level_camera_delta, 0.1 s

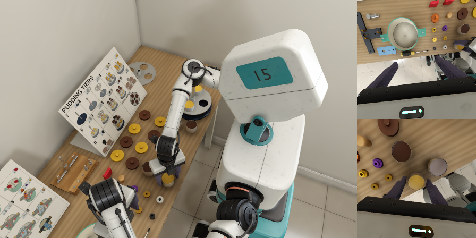R -36 1081 497, 0 100 0, 89 0 45, 68. L -157 862 240, 0 100 0, 38 0 92, 128. Base. Camera 1123, 0 80 60, 100 -1 0

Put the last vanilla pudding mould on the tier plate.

R500500500500500500460 B500500500
